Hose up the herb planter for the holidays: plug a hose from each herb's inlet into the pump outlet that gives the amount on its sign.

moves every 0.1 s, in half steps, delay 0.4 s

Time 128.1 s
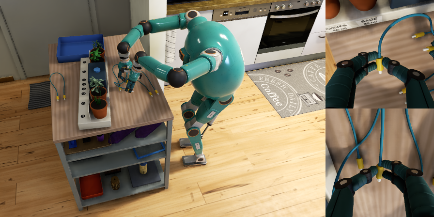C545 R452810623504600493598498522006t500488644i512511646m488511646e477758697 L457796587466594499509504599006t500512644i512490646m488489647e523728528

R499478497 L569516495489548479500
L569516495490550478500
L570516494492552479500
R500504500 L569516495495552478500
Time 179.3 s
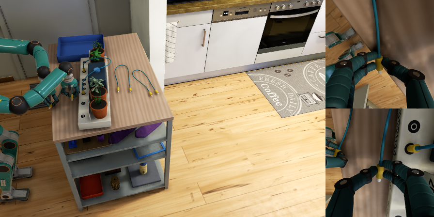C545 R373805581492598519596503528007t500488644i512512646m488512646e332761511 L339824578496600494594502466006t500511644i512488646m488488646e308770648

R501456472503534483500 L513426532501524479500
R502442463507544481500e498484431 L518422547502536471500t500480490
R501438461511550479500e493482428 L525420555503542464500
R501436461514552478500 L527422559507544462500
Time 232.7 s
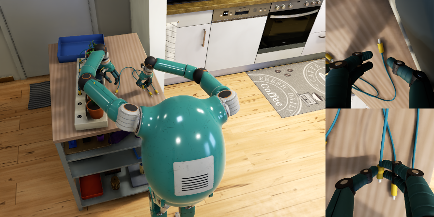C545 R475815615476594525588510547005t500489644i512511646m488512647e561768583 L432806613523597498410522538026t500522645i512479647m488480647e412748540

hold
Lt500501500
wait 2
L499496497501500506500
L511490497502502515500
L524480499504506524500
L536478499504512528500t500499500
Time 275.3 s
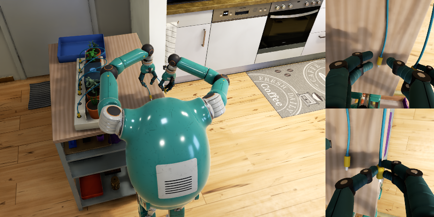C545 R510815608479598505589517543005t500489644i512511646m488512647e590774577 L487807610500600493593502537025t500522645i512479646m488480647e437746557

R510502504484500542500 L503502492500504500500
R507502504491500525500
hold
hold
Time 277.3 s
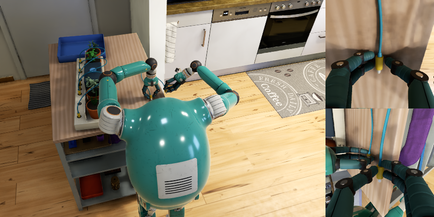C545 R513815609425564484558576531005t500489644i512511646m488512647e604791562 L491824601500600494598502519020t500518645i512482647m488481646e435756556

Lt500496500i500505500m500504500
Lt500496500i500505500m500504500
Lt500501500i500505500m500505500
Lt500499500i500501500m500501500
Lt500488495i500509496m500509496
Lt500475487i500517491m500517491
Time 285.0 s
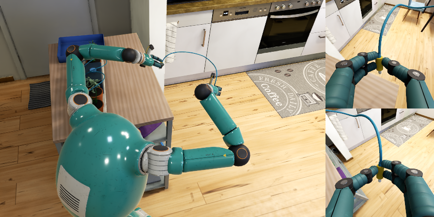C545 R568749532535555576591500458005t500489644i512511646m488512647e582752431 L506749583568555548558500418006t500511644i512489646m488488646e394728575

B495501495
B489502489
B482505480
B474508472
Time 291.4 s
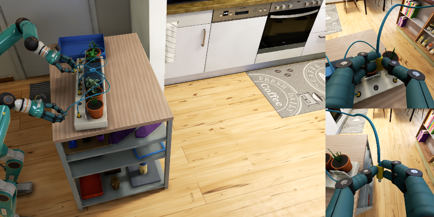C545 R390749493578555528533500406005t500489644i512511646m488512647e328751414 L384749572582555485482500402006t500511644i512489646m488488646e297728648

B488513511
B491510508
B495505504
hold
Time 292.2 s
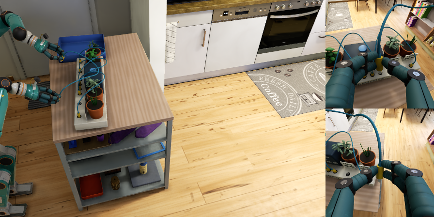C545 R379749516576555534541500409005t500489644i512511646m488512647e324751431 L366749595583555491490500401006t500511644i512489646m488488646e276728662

hold
hold
R505512519501500498500 L507514516499502497500
R508522545502498497500 L512530533500502496500
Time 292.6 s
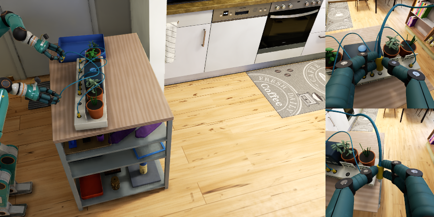C545 R379749516576556534541500409005t500489644i512511646m488512647e324751430 L366749595583555491490500401006t500511644i512489646m488488646e277728662

R512536571501496494500 L519548552500504493500
R516544588503496492500 L525558562499506490500
R517552598503496492500 L528566572497506489500
R516552599504496490500e526538575 L527566573498506487500
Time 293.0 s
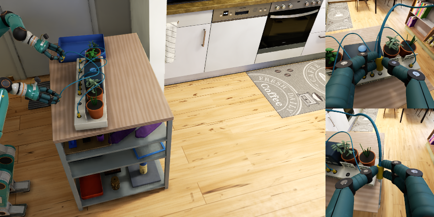C545 R379750517576555534541500409005t500489644i512511646m488512647e324752431 L367750596583555491489500401006t500511644i512489646m488488646e275729663

R516552599505496491500e521536572 L523566569501508484500
R516550595505494491500e515536571 L518564558500508481500
R513544578503496492500 L510558541500508481500
R509536562503496492500 L500546526500508481500
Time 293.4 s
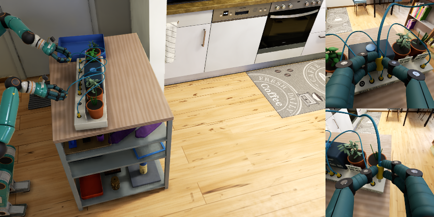C545 R382759534578551537543500410005t500489644i512511646m488512647e331760445 L372762608586549488486500401006t500511644i512489646m488488646e267734668

R508532552503496495500 L498540515500510481500e478552510
R504534543504496493500 L497538505499510483500e480582506
R500532531505496489500 L497536505501506484500e475608503
R496534521505494489500 L494536506501504484500e470618495
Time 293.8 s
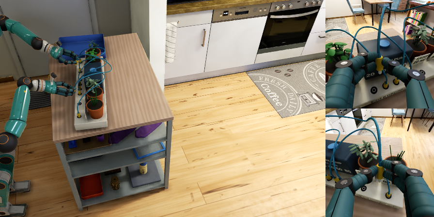C545 R386769554579545541546500411005t500489644i512511646m488512647e334767460 L376775621591538482480502402006t500511644i512489646m488488646e260741671

R494534517505494489500 L493532507501504484500e470612488
R493536519504494486500e481550505 L493530507499504483500e469610478
R488558523506492478500e461590506 L492546505500498481500e466634460
R483572524511488471500e439616504 L492554505501492479500e465656436
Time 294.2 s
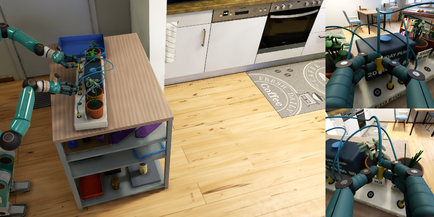C545 R386776564580539544549499413005t500489644i512511646m488512647e334773466 L375783623594526477475504403006t500511644i512489646m488488646e255757673

R481578519511490471500e425620503 L494556499501482484500e470664408
R487568513510492473500e422606508 L498544496501474491500e481656382
R492550509507494481500e435576509 L500532496500474496500e493630375
R496534502505496489500e456546506 L500528496499480497500e499596384
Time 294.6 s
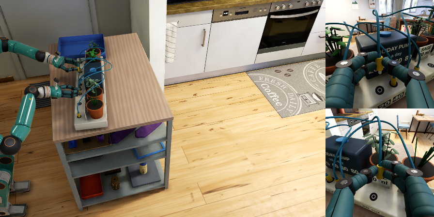C545 R385784569582528550553497415005t500489644i512511646m488512647e329785467 L373790625596514476474507404006t500511644i512489646m488488646e249782668

R500514500501498494500e477520502 L499516497e500554425
R500508500e492508502 L501508498500496500500e501520468
Re499502502
hold
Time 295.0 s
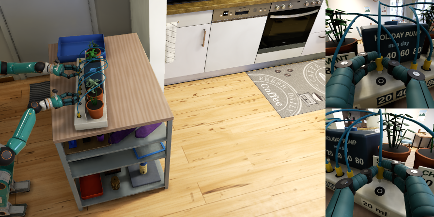C545 R382798572582510556557493418005t500489644i512511646m488512647e314807468 L372800626599507491491509401006t500511644i512489646m488488646e244813646

hold
hold
L498498499
R501498498 L499498497
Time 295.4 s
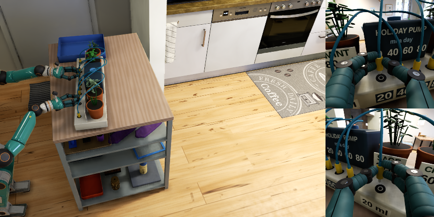C545 R382800572582507557558492419005t500489644i512511646m488512647e311810468 L372803626600507497496509400006t500511644i512489646m488488646e244820637

L501498498
hold
hold
hold
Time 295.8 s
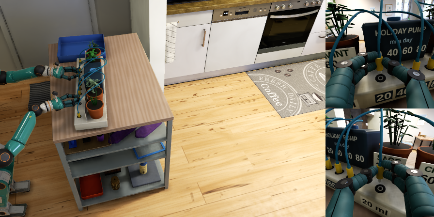C545 R382800572582507557558492419005t500489644i512511646m488512647e311810468 L372802626600507496496509400006t500511644i512489646m488488646e244820637

hold
R498508499 L500506500
R497514498 L502512501e497506489
R497516498 L502514501502500501500e498508485
R497514498 L502512501e500508486
R498516499 L500514500e497508486
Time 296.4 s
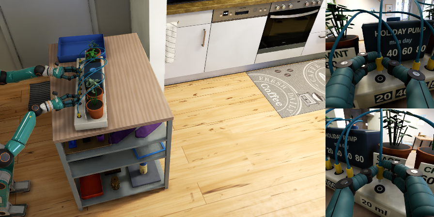C545 R382799572582507557558492419005t500489644i512511646m488512647e311810468 L373802625600507496496509400006t500511644i512489646m488488646e244820637

R500514500 L500512500e497508486
R500510500 L500510500e498508487
R500512500e487514506 L500512500e498508487
R500512500e480516509 L500512500e497506489
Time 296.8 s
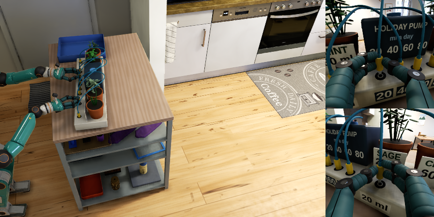C545 R381803571582507557558492419005t500489644i512511646m488512647e309811468 L373805625600508496496509401006t500511644i512489646m488488646e244821634

R499514502e481516507 L500514500500500500500t500474485i500521490m500522490e497506489
R499514502 Lt500471483i500523488m500524488
hold
hold
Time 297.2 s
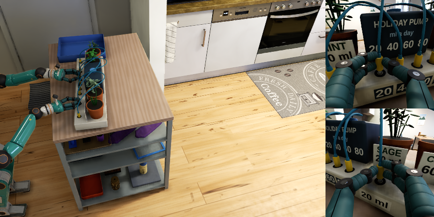C545 R381805571582507557557492419005t500489644i512511646m488512647e308813468 L373807625600507496496510401006t500511644i512489646m488488646e243823631

L502510501i500524488
hold
R500512500 L502516501
R500518500 L502518501501500503500e497506489
R500524500498502503500 L499524502500500504500e498508485
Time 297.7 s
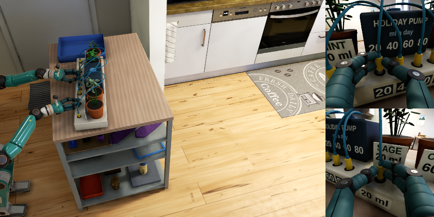C545 R381806571582507557557492419005t500489644i512511646m488512647e305815469 L373808625600506496496510401006t500511644i512489646m488488646e243824630

R499530497497502505500 L499528502499500506500e497506486
R499534497496500507500 L501534503499498509500e496506488
R502536497 L501538503e496508488
R499532497 Le494506491
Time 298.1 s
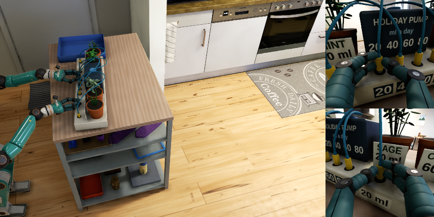C545 R381806571582506557557492419005t500489644i512511646m488512647e305815469 L373808625600506496496510401006t500511644i512488646m488488646e243824629

R499532497496502507500
hold
R501530498
R501522498497500505500 L501520503499500506500e498504496
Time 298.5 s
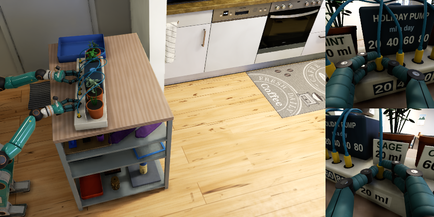C545 R381807571582507557557492419005t500489644i512511646m488512647e304815469 L372810625600507497496510401006t500511644i512488646m488488646e243825627

R502514501500500504500 L502512501500500504500e501506491
R501508503501500503500 L503506502501500503500e502506489
R501502503 L503500502500500500500e502502489
R501500503 L503498502e503502488
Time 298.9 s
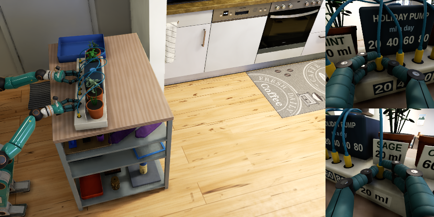C545 R381807571582507557557492418005t500489644i512511647m488512647e304815470 L372810625600507497496510401006t500511644i512488646m488488646e243825626

R501498503500500500500 L502496501e505502489
L502496501e504500493
Le503498499
hold
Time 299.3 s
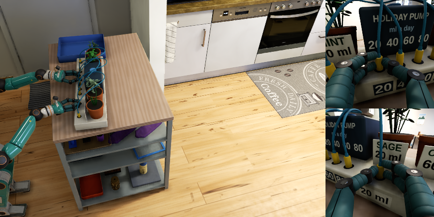C545 R381807571582507557557493418005t500489644i512511647m488512647e305816470 L372810625600507497496510401006t500511644i512488646m488488646e243827624

hold
Rt500526484i500478488m500476488 Lt500475485i500521489m500522489
Rt500512493i500490494m500489494 Lt500488493i500510495m500510495
Rt500496500i500504499m500503499 Lt500504500i500496500m500497500
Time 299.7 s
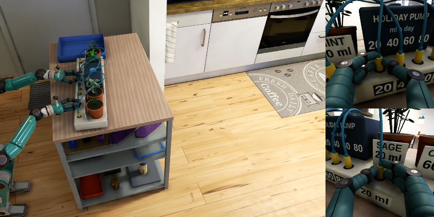C545 R381807571582507557557493418005t500489644i512511647m488512647e305815470 L373810625600507497496510401006t500511644i512489646m488488646e244827623

Rt500489501i500509500m500508500 Lt500510502i500491501m500492501
Rt500488502i500510501m500508500 Lt500510502i500490501m500491501
Rm500507501 Lt500509502i500493501
Rt500497500i500503500m500503500 Lt500503500i500497500m500497500
Rm500501500
Rt500501500m500499500 Lt500499500
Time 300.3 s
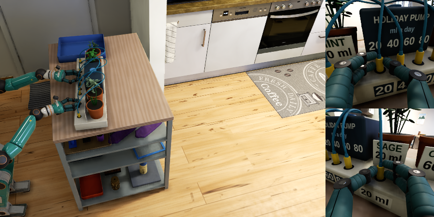C545 R381807571582507557557492418012t500486644i512514646m488516646e305815470 L373809625600507497496510401013t500515644i512486646m488485646e244827623

Lt500499500m500501500
R497498498499500502500 L496498500501502503500
R490494494494500506500 L488494500500502507500
R478482486492500509500 L474484500500500512500
R465468476492500514500e523476467 L457472501501498517500
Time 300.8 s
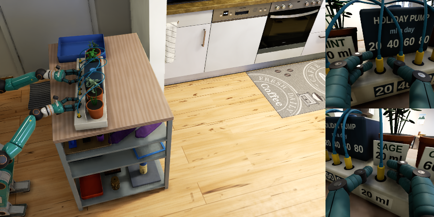C545 R381807571582507557557493418026t500478645i512521646m488521647e305815470 L373809625600507497496510401026t500522646i512479646m488479647e244827623

R451452465489500517500e526470462 L439454500500500519500e484498507
R438438457489500517500e525470464 L423438502500500519500
R436438458490500513500e521474470 L425438500499500516500
R448448466492500509500 L438450502502500513500
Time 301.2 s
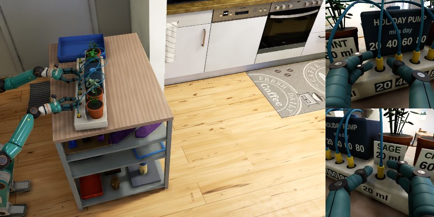C545 R378804569582513556557492418025t500478645i512521646m488521647e306814468 L369807626599513496495510401025t500522646i512479646m488480647e243827624

R469466478 L462468500
R488486493 L486486500
R498498499499500502500
hold
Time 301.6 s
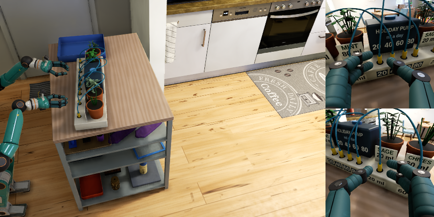C545 R364791560579526555558492419025t500478645i512521646m488521647e312807459 L352793626596526497494509401025t500522646i512479646m488480647e239825629

L500500500
hold
hold
hold
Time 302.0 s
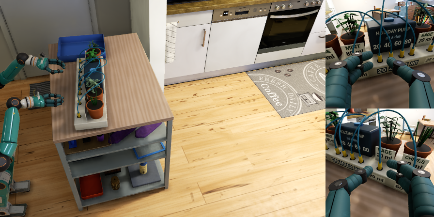C545 R363789559579528555559492419025t500478645i512521646m488521647e313806459 L350792626596527497494510401025t500522646i512479646m488480647e238824630

L501502503
hold
hold
hold
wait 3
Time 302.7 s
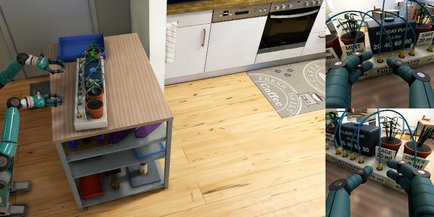C545 R363789559579528555559492419025t500478645i512521646m488521647e313806459 L350792626596527497494510401025t500522646i512479646m488480647e238824630

hold
hold
hold
hold
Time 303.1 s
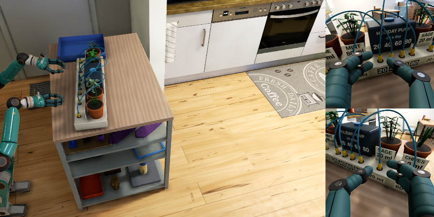C545 R363789559579528555559492419025t500478645i512521646m488521647e313806459 L350792626596527497494510401025t500522646i512479646m488480647e238824630

hold
hold
hold
hold
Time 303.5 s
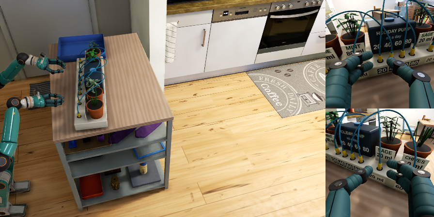C545 R363789559579528555559492419025t500478645i512521646m488521647e313806459 L350792626596527497494510401025t500522646i512479646m488480647e238824630

done
